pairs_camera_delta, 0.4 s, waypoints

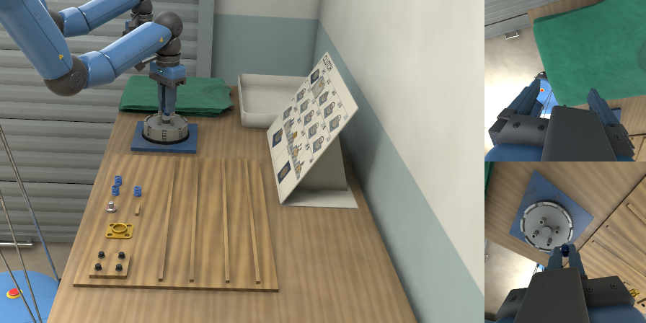R -205 -150 1695, -7 89 45, 74 35 -58, 17. L -321 -327 1990, -7 89 46, 93 22 -28, 94. Base. Camera 777, 7 -89 -46

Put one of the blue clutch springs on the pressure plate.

R: position x=+10 y=-27 z=+60 rotation rx=+0.3 ry=+0.0 rz=-0.1 grip=-17 | L: position x=+0 y=+0 z=+0 | base forward=+0 left=+0 turn_left=+0.0
